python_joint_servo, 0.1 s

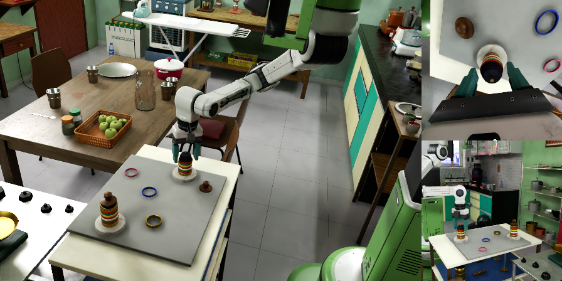R joints 62 56 -117 126 48 -92 124, 688 24 94, 0 0 -100, 79 61 0, 65. Torso joints 518. Base. Camera 335 1036 817, 22 -83 -52, -95 -30 8
arm.servo_j([1.079, 0.986, -2.037, 2.191, 0.840, -1.599, 2.164])
arm.gripper.move(0.065)
torso.move(0.518)
base.move(0.000, 0.000, 0.000)

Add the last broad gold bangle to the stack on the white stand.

arm.servo_j([1.080, 0.985, -2.039, 2.191, 0.838, -1.598, 2.165])
arm.gripper.move(0.068)
